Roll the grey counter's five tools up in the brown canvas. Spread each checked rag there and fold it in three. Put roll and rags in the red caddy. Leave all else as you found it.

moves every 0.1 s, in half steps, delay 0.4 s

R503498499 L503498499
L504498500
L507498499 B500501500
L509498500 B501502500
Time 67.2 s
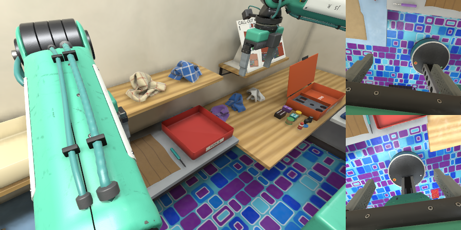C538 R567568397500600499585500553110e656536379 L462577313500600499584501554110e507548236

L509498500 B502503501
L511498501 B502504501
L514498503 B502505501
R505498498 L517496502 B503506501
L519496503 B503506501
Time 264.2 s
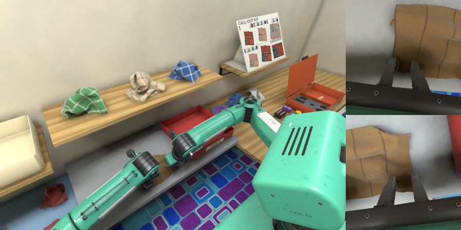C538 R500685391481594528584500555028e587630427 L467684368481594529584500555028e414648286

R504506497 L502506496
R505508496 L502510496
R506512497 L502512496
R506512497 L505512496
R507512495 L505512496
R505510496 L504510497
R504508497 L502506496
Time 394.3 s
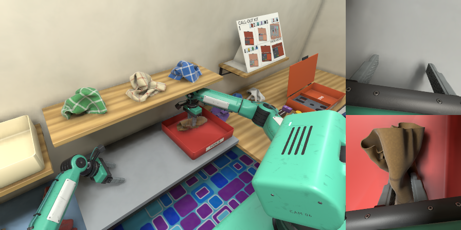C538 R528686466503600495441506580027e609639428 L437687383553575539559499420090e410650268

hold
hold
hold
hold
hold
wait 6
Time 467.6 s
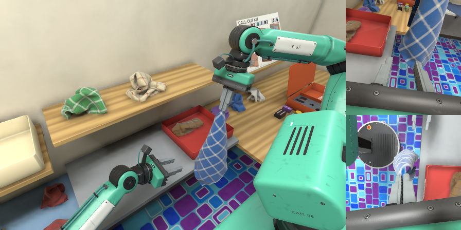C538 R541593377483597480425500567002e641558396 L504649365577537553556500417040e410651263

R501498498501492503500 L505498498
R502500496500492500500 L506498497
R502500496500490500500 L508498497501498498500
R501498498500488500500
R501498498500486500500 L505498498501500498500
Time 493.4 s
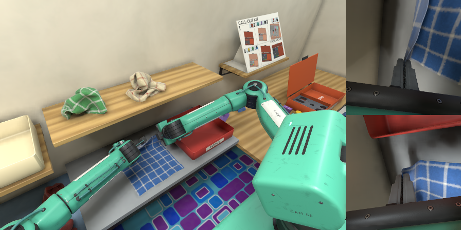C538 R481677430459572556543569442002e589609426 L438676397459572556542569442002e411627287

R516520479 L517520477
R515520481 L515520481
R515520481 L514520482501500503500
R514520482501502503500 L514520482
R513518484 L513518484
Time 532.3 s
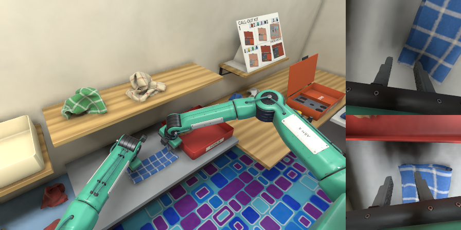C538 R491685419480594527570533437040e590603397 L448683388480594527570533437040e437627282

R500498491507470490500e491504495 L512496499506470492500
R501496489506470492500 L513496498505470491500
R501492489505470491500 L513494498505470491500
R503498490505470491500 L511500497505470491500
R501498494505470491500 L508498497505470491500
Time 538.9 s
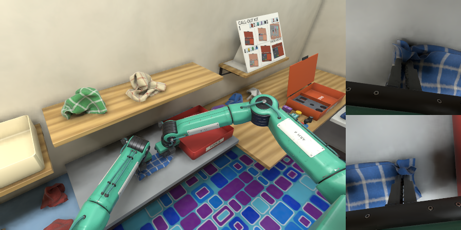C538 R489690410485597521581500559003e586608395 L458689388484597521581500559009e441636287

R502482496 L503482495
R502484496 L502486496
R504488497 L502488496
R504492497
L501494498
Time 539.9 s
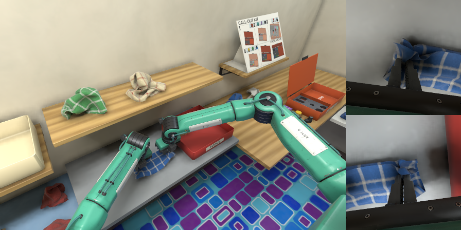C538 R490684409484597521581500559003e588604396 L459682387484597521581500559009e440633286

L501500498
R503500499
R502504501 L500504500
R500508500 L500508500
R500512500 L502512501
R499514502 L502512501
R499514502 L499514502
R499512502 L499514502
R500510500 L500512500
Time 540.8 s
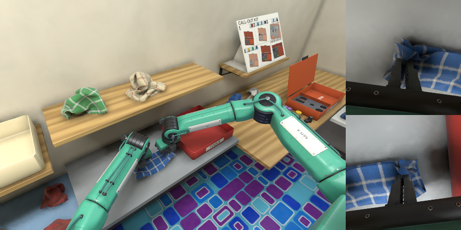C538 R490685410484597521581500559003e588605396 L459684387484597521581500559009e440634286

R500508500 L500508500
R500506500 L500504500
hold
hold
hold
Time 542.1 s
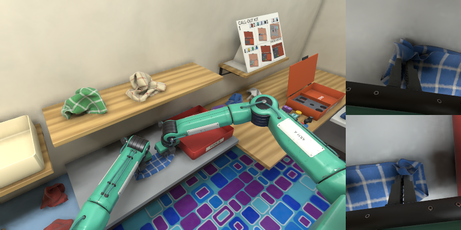C538 R489690410484597521581500559003e586608396 L458689388484597521581500559009e441637287

R509500505
R507498504500500500506
R508498502
R506500501500500500506
R505500503
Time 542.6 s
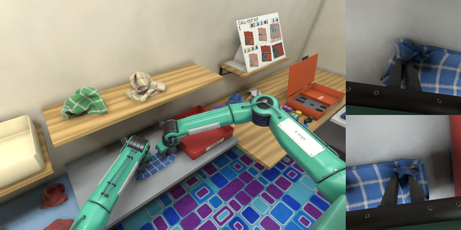C538 R490691411484597521581500559020e587608396 L458689388484597521581500559009e441637287

R507498504500500500506
R509498505
R507500504500500500506
hold
R503496499
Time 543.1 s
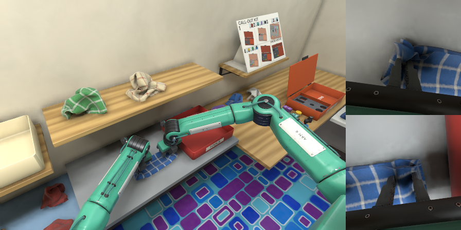C538 R492691412485597521581500559038e589608397 L458689388484597521581500559009e441637287

hold
R504496497
hold
hold
hold
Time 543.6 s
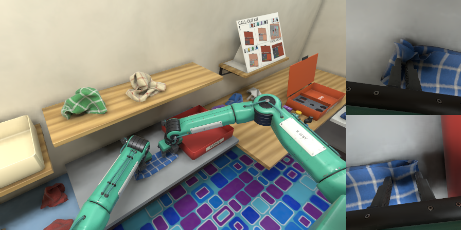C538 R493691413485597521581500559043e590608397 L458689388484597521581500559009e441637287

R501498498500500500504
R499496497498500499500 L503498499501500498500
R500492496496500495500 L503498499503500495500
R501488494492500494506 L501498498506500494500
R499490493489500492500 L501498498506500492500
R498494490487500491500 L501498498507500490500
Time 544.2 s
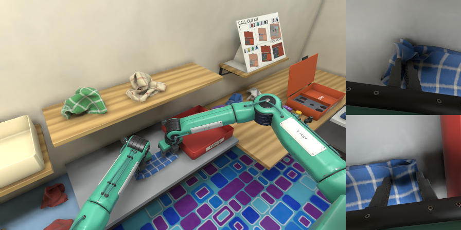C538 R493690413485597520581500559047e590608397 L458689388485597521581500559009e441637287

R498498490489500492500 L501498498507500490500e493504487
R497500492492498494500 L501496498507500490500
R500502496496500495500 L503496499506500492500
R501504498496500498500 L501498498506500494500
R503502499498500499500
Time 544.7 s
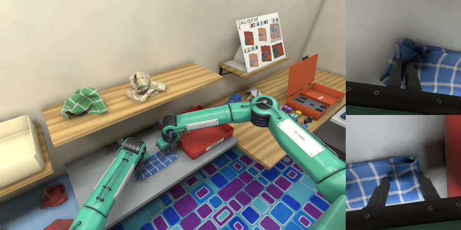C538 R492689412492599511581500559053e587609396 L458689388492596526580491559009e439639284

R504502497 L503498499502500496500
L503498499501500498500
hold
hold
hold
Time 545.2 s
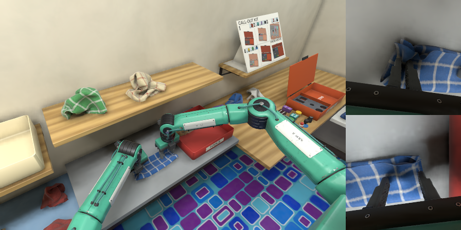C538 R492690411495600507581500559053e585611395 L458688388498595530580484558009e438639280

hold
R500500500
R500504500
R501506498
R503506499
R503506499
R503508499
R501508498
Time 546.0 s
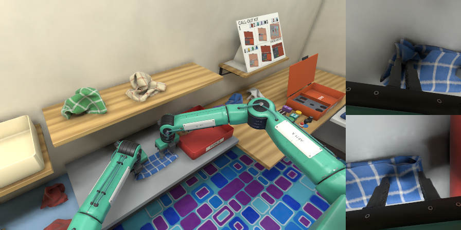C538 R492691411495600507581500559053e584611395 L458688388498595531579483558009e438640280

R501508498500500500496
R499508497
R497508496500500500494
R496508495
R496506495501500498495
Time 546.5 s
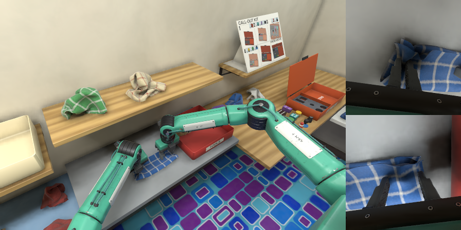C538 R492691411495600507581500559052e584612395 L458688388498595531579483558009e438640280

R497506494
R498508495500500500495
R498508495
R498506495500500500495
R497506494
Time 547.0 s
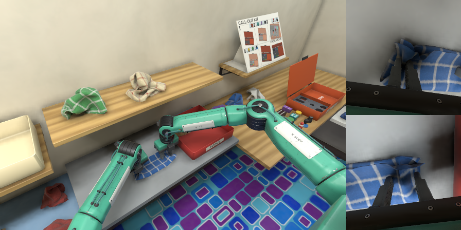C538 R490691410495600508581499559039e583612394 L458688388498595531579483558009e438640280

R497508494500500500495
R497506494
R497506494500500500495
R495508493
R497506494500500500490
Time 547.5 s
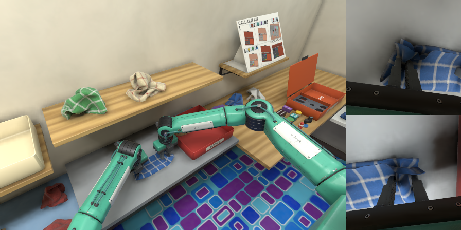C538 R489691409495600507581500559024e582612394 L458688388498595531579483558009e438640280

R497506494500500500490
R497508494500500500495
R498508495500500500495
R501506498
hold
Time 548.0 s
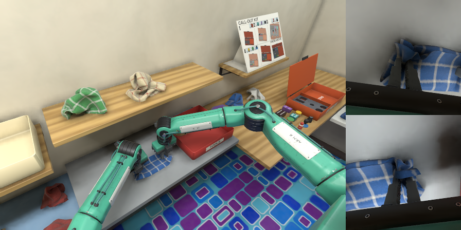C538 R488691408495600507581500559010e580612393 L458688388498595531579483558009e438640280

R501508498
R501508498500500500490
hold
hold
R503506499
L503498499
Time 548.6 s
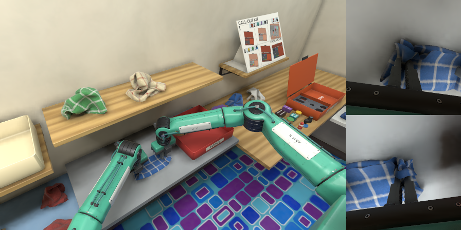C538 R487691408495600508581500559005e580613393 L458688388498595531579483558009e438640280

R502504496 L504496497
R502500496502500501500 L502492496
R504496497503500504500 L502490496
R505490496503500504500 L505488496
R505484496504500505500 L506484494
R506480494505500503500 L506480494
R506478494505500503500 L506478494
R506478494504500505500 L506478494
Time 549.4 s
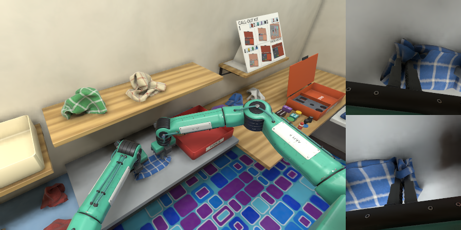C538 R488691408494599509581500559005e581611394 L459687388498595531579483558009e437639280

R506476497506500506500 L507476495
R506476497504500505500 L509474496
R509474496505500503500 L511470497
R511468497505500503500 L514466499
R513464498 L516460499
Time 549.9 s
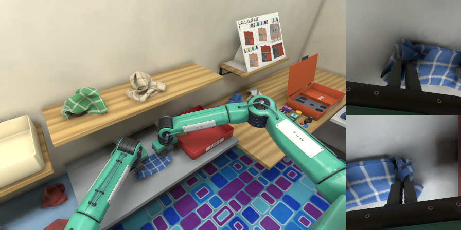C538 R488686406490599514581500559005e585607395 L460682386498595531579483558009e437637279

R514464499502500501500 L518458500
R518460500 L521462502
R521458502 L522464505e509476518
R523460503 L527466510
R526464507 L532470512
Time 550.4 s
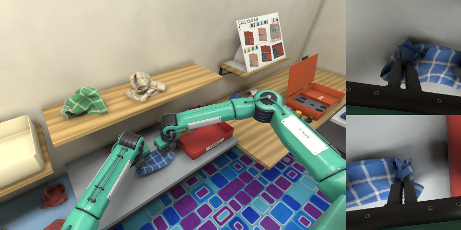C538 R490679406487598517581500559005e588602395 L462674386498595531579483558009e437634280

R531470514 L535476519
R537474520 L540484523
R542482524e537490506 L546490529
R547488527 L548492532
R550492533 L550494533
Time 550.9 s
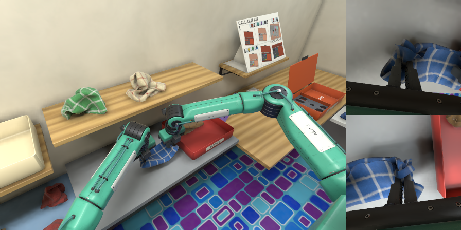C538 R497667408487598518581500559005e597596397 L470664389498595531579483558009e440628287

R553496537 L550496533
R553496537 L550496533
R548496532 L548496532
R529498518 L531498519
Le509496509
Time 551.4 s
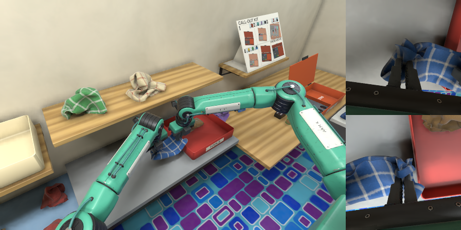C538 R509664416487598518581500559005e609595399 L483662398498595530579483558009e449627298

L497498496
hold
hold
hold
R526494516502500501500 L522496514
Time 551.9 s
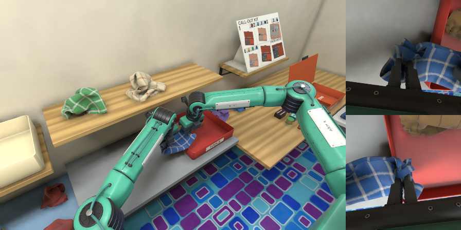C538 R517664422487598518581500559005e616596400 L491662404498595530579483559009e454626303

R547492531 L543496530
R556494539 L556496536
R555496538 L554496535500500500500
R553498537e538506500 L550498533
R552498534e538504497 L548498532e551492536
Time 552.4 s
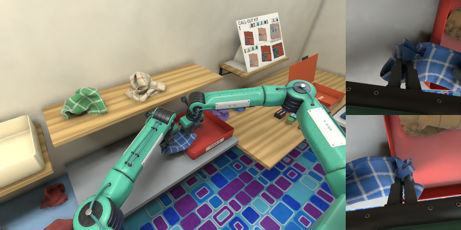C538 R519664423487597518581500559005e618596400 L492662405498595531579483558009e455625305

R552496534 L547498531
R550496533 L548496532
R548500534 L547502531
R546504533 L541506529
R540508528 L535510523
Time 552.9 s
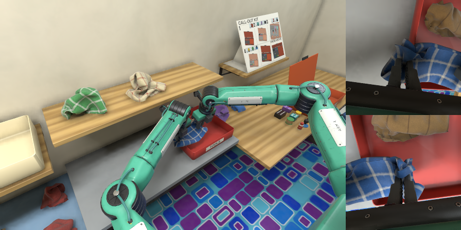C538 R534663434486597518581500559005e631597401 L507662416498595530579483558009e469624315

R533512522 L530514520
R528518519 L523518517
R523522517 L519522515
R518524514 L517524511
R514524512e499506502 L514522507
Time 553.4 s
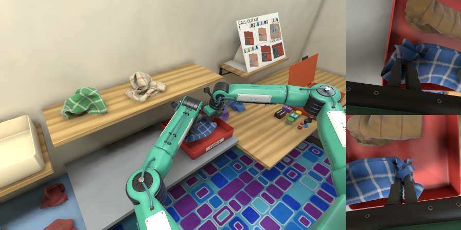C538 R547665444486597518581500559005e641600400 L519663425498595530579483558009e483624323

R511520508e499506502 L509520505
R507514504 L507516504
R505512503 L505510503
R504508502 L504506500
R503504499 L501502498
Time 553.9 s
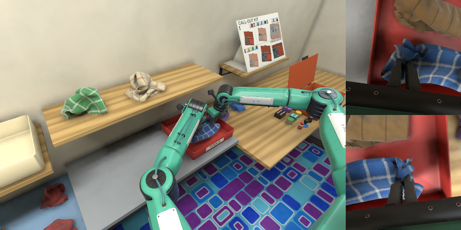C538 R553671450487597518581500559005e644603400 L524670430498595530579483558009e491626326

L499500497
hold
hold
hold
hold
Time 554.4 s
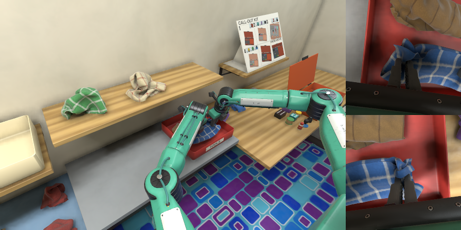C538 R555675451487597518581500559005e645605401 L526673431498595530579483558009e493628327

hold
hold
hold
R499496497 L498496495
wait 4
R499498497 L500500496
R499502497 L500502496
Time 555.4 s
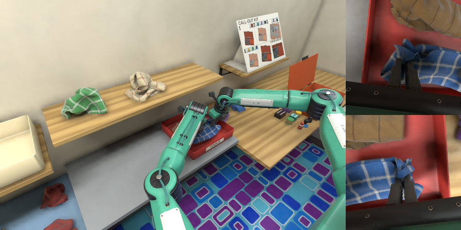C538 R555675451487597518581500559005e645605401 L526673431498595530579483558009e493628327

R499506497 L497506496
R499512497 L499512497
R499518497 L499520497
R499522497 L499524497
R499524497 L500524496e506510501
R499524497 L500524496e506508501
R499524497 L497522496
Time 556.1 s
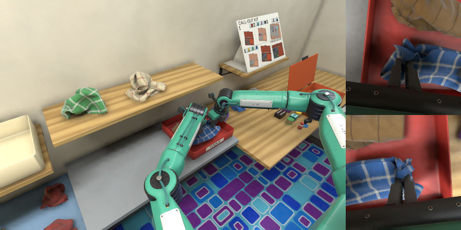C538 R554677451487597518581500559005e644606401 L526676431498595530579483558009e493629327

R499522497 L497522496
R499520497 L499520497
R501514498 L499514497
R501506498 L499508497
R499502497
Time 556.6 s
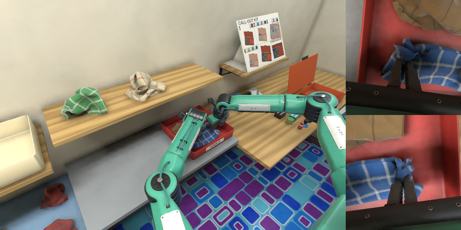C538 R554685451487597518581500559005e643609402 L525684431498595530579483558009e493633326

R499500497 L500500496
hold
hold
hold
hold
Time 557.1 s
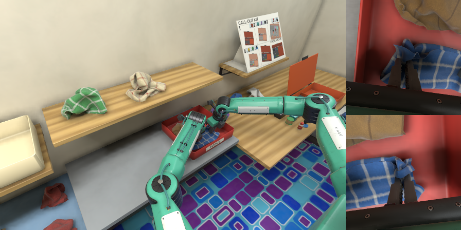C538 R554688451487597518581500559005e643610402 L525687431498595530579483558009e493634326

R499502497 L500500496
R499504497 L499502497
L499504497
R501502498
R501502498 L500502496
R499502497 L500504496
R499502497 L499504497
R499496497 L499498497
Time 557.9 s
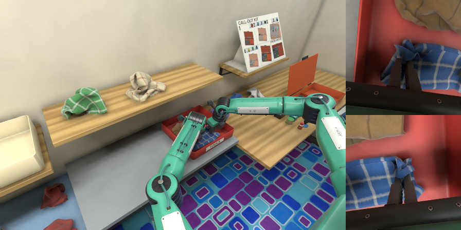C538 R554689451487597518581500559005e643611402 L525688431498595530579483558009e494635326

hold
hold
L500498496
hold
hold
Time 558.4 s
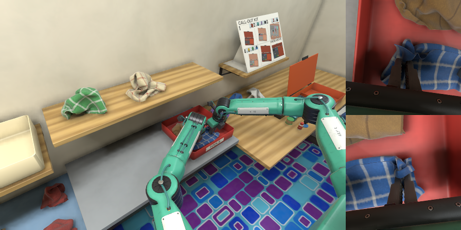C538 R554689451487597518581500559005e643611402 L525688431498595530579483558009e494635326

R504498500500500500510 L497498494499500502510
R507498504500500500514 L495498493497500505500
R505500503 L494498494497500505500
R504500500500500500507 L496498495495500504505
R504498500 L495496493495500504500
R505498503502500501507 L497496492497500505505
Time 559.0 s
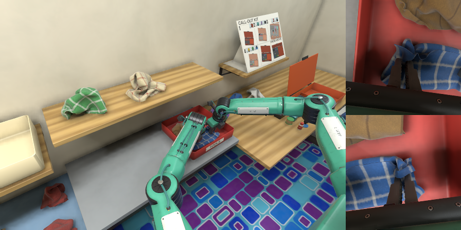C538 R555689452487597518581500559019e644611402 L525688431497595530580484558019e494635326

R505498503 L495498493497500505500
R506498501500500500507 L494498494497500505505
R508498502 L494498494497500505500
R506498501500500500506 L495498493497500505505
R506498501 L495498493497500505500
